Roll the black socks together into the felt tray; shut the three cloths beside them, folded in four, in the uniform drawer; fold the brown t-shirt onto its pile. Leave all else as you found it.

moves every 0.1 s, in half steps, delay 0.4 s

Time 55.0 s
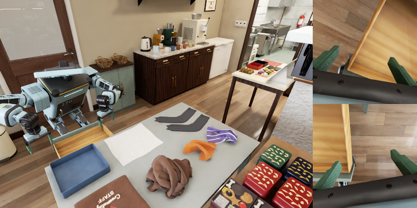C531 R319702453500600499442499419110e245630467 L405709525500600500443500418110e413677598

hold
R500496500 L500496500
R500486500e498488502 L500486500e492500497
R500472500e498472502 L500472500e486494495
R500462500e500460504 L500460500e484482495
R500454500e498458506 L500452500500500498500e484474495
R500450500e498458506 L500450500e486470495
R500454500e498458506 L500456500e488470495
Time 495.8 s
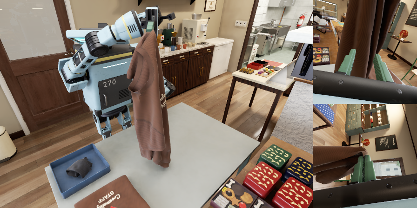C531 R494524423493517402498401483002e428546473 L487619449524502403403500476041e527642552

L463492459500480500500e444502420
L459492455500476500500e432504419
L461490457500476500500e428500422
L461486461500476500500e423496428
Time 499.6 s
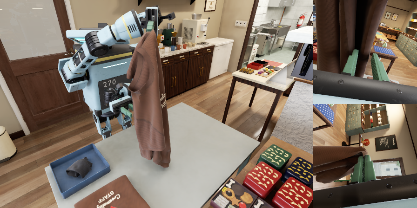C531 R494523423493517402498401483002e428546473 L478610414568502427426500432030e491621511

hold
hold
hold
L500500500500500500470
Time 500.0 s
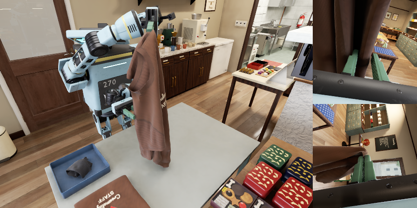C531 R494524423493517402499401483002e428546473 L481610410568502427426500432030e490621511

hold
hold
hold
hold
hold
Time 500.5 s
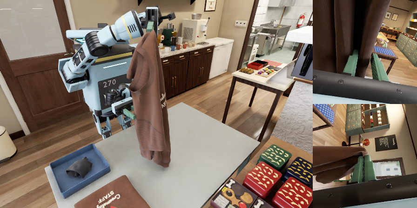C531 R494524423493517402499401483002e428546473 L481610411568502426426500432015e491621511

hold
L500500500
hold
hold
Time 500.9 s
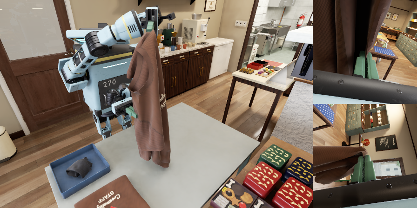C531 R494524423493517402499401483002e428546473 L481610411568502426426500432002e491621511

hold
hold
hold
hold
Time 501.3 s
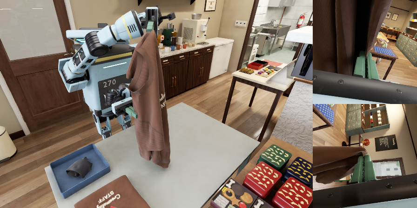C531 R494524423493517402499401483002e428546473 L481610411568502426426500432002e491621511

hold
hold
hold
hold
R498502498 L491486513504502498500
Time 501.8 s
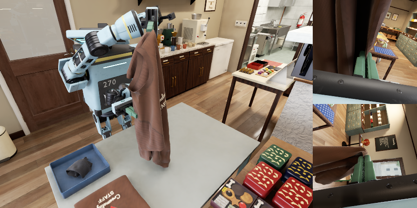C531 R494524423493517402499401483002e428546473 L481610411568502426426500432002e491621511

R496504498 L482472529508506495500
R494506496 L477460540511508493500
R494508496 L474454546513510491500
R492508495 L474452546515510489500e528472504
R492508493 L479452543517510489500
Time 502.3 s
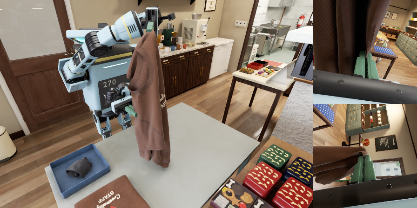C531 R494524423493517402499401483002e427546472 L479608413567503426425502433002e491620511

R492508493 L489454541517510487500
R492508493502498500500 L499456542515510483500
R491506491 L507458547515510481500
R489508491502496500500 L512460551517508481500
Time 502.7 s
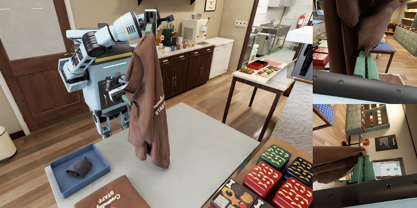C531 R492526422493517402499401483002e425546468 L473597424560507421421516441002e499615513

R489508491502494500500 L520460554518510479500e547464522
R489508491502492500500 L524460554518510479500e552460526
R491508491504492498500 L530460554520510479500
R489508491504492498500 L534460553522510478500
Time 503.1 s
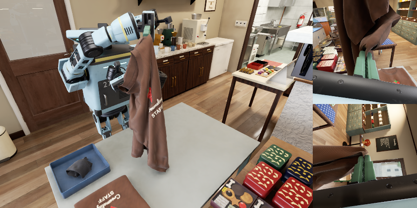C531 R490528420494518402499402482002e423546466 L474589432556509417420531449002e504611515

R489508491504492500500 L538458549520510477500
R489510491504492500500 L539460543520510477500
R489512491504490500500 L545456541522510478500
R486510493504490500500 L551454540522508476500e544454551
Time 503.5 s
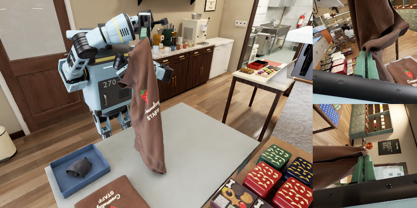C531 R488530418501521402500402479002e416545458 L481579446550514415424553464002e518601522

R484510497506488500500e474510470 L557452538522508474500
R484510501506486500500e468512468 L561450539522508474500
R482514501506486500500e466506471 L563454539522508474500
R482510503506486500500 L562454535522508472500
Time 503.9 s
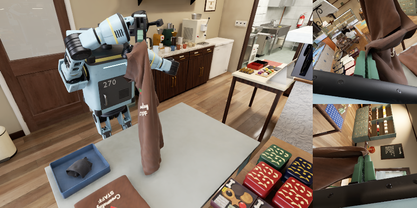C531 R485532416507523403502403477002e412546454 L489571455547518414431569477002e526595529

R484510505506486500500 L560456533522506474500
R485512507506486502500 L558460528520506477500
R487512507506486502500 L556466524522500480500
R491512507506486502500 L558468522523494484500
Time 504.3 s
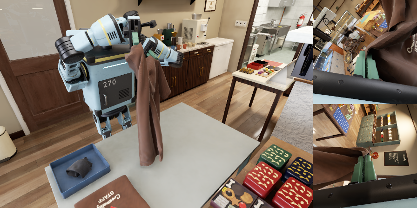C531 R481535416518528406505404473002e403548446 L504559464546524414449586496002e537584546

R491512509506486500500 L557472518523492486500
R489512509504484500500 L559472514523494484500
R491512509504486502500 L555476512521494486500
R493512510506488502500 L549478510519494487500
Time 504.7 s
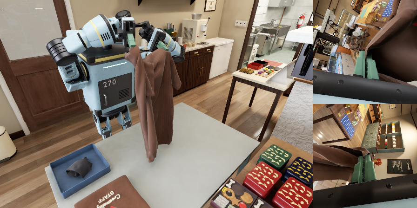C531 R478537418528532410510405469002e397549442 L517551470550531419462592512002e540577554

R495510508504490502500 L542482507517494489500
R496508506502492500500 L532486506511496491500
R496504502502496500500 L516492503506498494500
L506496502502498498500
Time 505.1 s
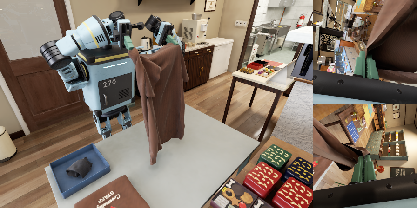C531 R477540420537536414514407467002e392552439 L529546473557538427471592526002e539572558

R500498500
hold
hold
hold
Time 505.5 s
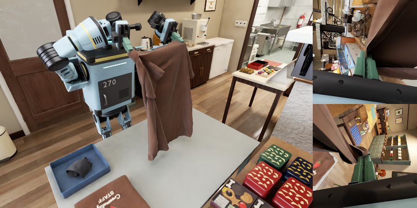C531 R476541421540537416516407466002e390553437 L533544473560540430474592530002e539570559

hold
hold
hold
hold
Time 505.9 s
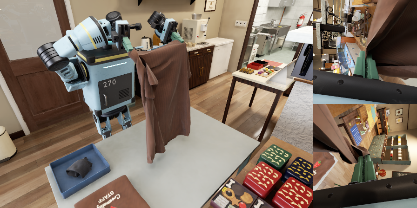C531 R476541421540537416516407466002e390553437 L533544474560540431474592530002e539570559

hold
hold
hold
hold
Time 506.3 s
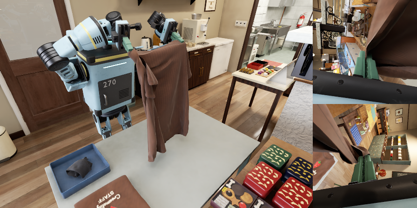C531 R476541421540537416516407466002e390553438 L533544474560540431474592530002e539570559

hold
hold
hold
hold
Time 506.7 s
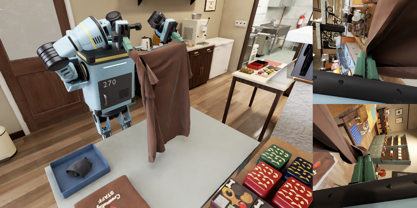C531 R476541421540537416516407466002e390553437 L533544474560540431474592530002e539570559

hold
hold
hold
hold
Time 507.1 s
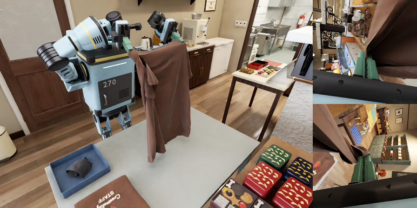C531 R476541421540537416516407466002e390553437 L533544473560540431474592530002e539570559

hold
hold
hold
hold
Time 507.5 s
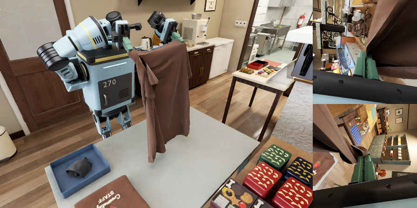C531 R476541421540537416516407466002e390553437 L533544474560540431474592530002e539570559

hold
hold
hold
hold
hold
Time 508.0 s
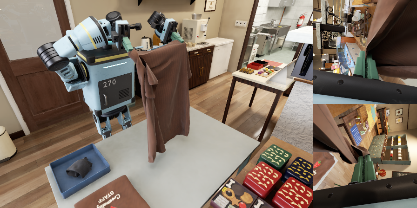C531 R476541421540537416516407466002e390553437 L533544473560540431474592530002e539570559

hold
hold
hold
hold
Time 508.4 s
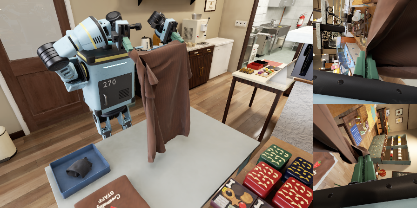C531 R476541421540537416516407466002e390553437 L533544473560540431474592530002e539570559

hold
B500502500
B501506500
B502512500
B504518500
B505523500
B505527500
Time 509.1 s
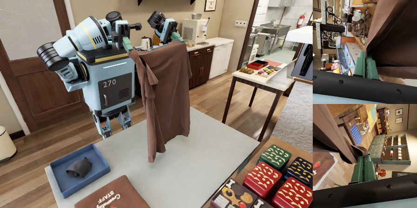C531 R476541421540537416516407466002e391553438 L533544474560540431474592530002e540570559

B506531500
B507533500
B507534500
B507535500
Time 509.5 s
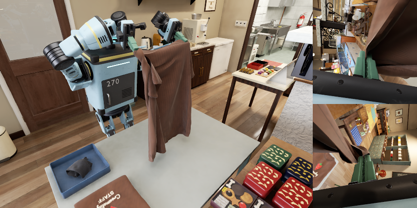C531 R482541425540537416516407466002e397553441 L540544477560540431474592530002e545570562

B507535500
B507533500
L498500500 B506531500
B505528500
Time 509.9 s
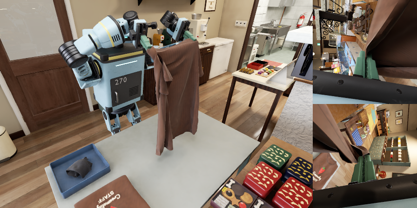C531 R497541433540537416516407466002e413553450 L554544486560540431474592530002e562570572

B505524500
B504518500
B503513499
B502508500
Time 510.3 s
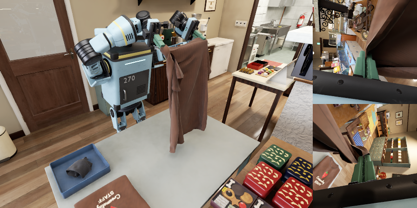C531 R509541440540537416516407466002e423552456 L566544492560540431474592530002e571570577

hold
hold
hold
hold
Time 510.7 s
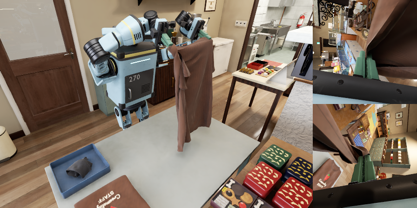C531 R517541444540537416516407466002e430553460 L574544496560540430474592530002e579570581

hold
hold
hold
hold
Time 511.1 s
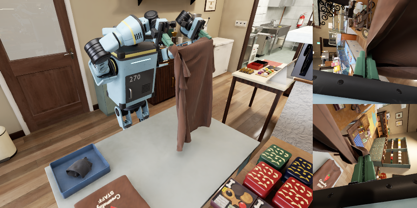C531 R517541444540537416516407466002e431552461 L574544496560540431474592530002e580570582

hold
hold
R502500498 L502500498
R507500490498498500500 L511500493498500498500
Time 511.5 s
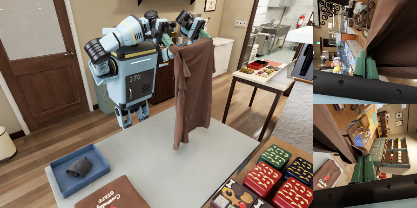C531 R517541444540537416516407466002e431553461 L574544497560540431474592530002e580570582

R513502481 L519502483
R518504471496498498500 L530502476496500496500
R524504468494496498500 L536500471494500496500
R527506462494494498500 L541500467494500496500
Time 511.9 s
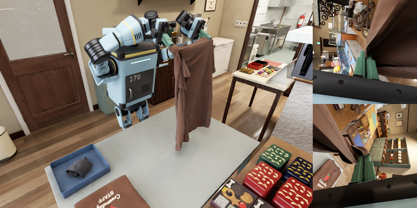C531 R517541444540537416516407467002e431553461 L574544496560539430474592530002e580570582

R527504462494494496500 L541502465494500494500
R529504458494494496500 L543502463494500494500
R531504458494494498500 L543502463492500493500
R531506460494494498500 L541502463492502493500
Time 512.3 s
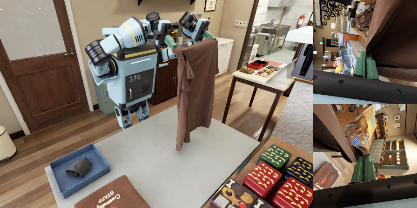C531 R521542438542534416516406469002e432555460 L580544492561536430476593527002e580572581

R529506462494494498500 L537502465494502496500
R529506464494496498500 L533502464494500496500
R529506464494496496500e512510499 L531504462494500494500
R531506462494496496500e512508501 L533506462494500494500
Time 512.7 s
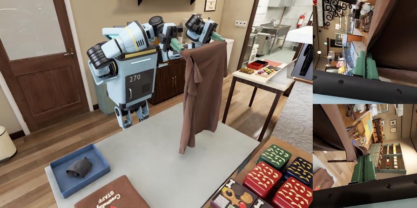C531 R529543428547530417515405474002e435559458 L591545482562530428480595523002e580576578

R533506460492496495500 L533506462494500494500
R533508460492496495500 L535506463494500496500
R533508460492498495500 L535508461492500495500
R531504462494498496500 L531506462492500495500
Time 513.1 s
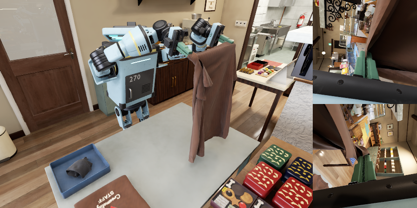C531 R535544420551525418513403478002e438562457 L598546474563525426484597519002e579578574

R531506466494496496500 L529506466494500494500
R526504470494496496500 L526504470496498494500
R524504472494498496500 L524506474496498496500
R520502477494498498500 L520504477496500498500
